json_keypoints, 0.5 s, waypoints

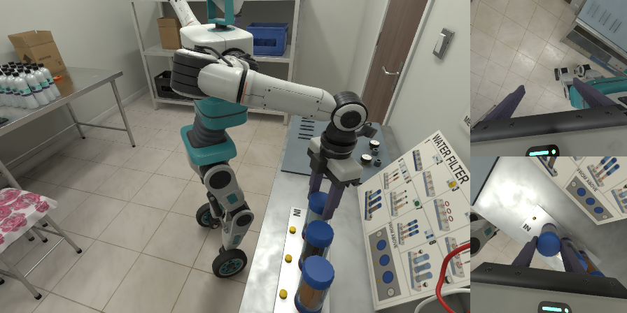R 102 -624 161, -2 1 -100, -10 -100 -1, 57. L 222 298 377, 0 0 -100, 0 -100 0, 128. Base. Camera -235 -951 633, 27 76 -59, 93 -36 -3
{"right": {"points": [104.7, -625.4, 281.4, 106.0, -585.7, 161.7, 98.4, -662.8, 161.1]}, "left": {"points": [221.7, 298.3, 496.6, 222.0, 224.2, 376.6, 221.9, 372.2, 376.5]}, "base": [0.0, 0.0, 0.000]}

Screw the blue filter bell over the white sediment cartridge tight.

{"right": {"points": [108.9, -625.3, 281.9, 138.6, -612.3, 161.6, 76.5, -639.0, 162.4]}, "left": {"points": [223.3, 297.8, 496.5, 223.4, 223.7, 376.5, 223.4, 371.7, 376.5]}}
